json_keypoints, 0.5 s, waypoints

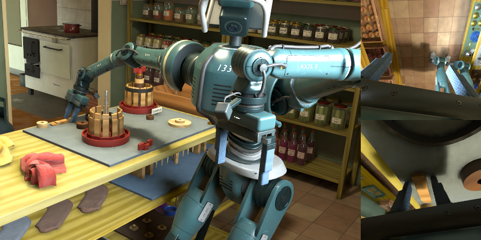R 213 -817 830, 35 -8 -93, -14 98 -14, 40. L 410 430 1100, 0 0 -100, 0 -100 0, 110. Base. Camera 1024 998 1446, -60 -75 -29, -79 61 6
{"right": {"points": [170.7, -807.2, 942.2, 217.2, -845.9, 834.4, 209.1, -787.5, 826.3]}, "left": {"points": [409.6, 429.6, 1219.7, 409.6, 364.7, 1099.7, 409.5, 494.7, 1099.7]}, "base": [0.0, 0.0, 0.000]}

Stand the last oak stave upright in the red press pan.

{"right": {"points": [170.7, -806.3, 942.1, 214.4, -827.0, 831.8, 211.6, -805.6, 828.8]}, "base": [0.1, 0.0, 0.000]}
